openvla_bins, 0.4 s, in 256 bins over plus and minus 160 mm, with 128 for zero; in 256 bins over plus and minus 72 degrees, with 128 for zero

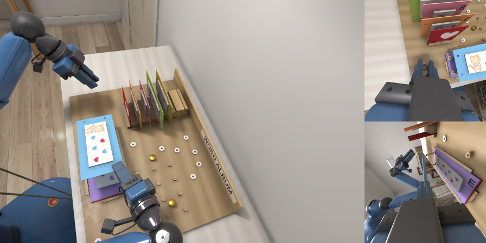R -172 126 584, -61 -59 54, -7 71 70, 1. L -302 -134 731, 45 50 74, 0 83 -56, 16. Base. Camera 692, 14 -55 -82

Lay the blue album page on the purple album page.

128 132 134 128 127 128 0 128 128 128 128 128 128 0 128 128 128
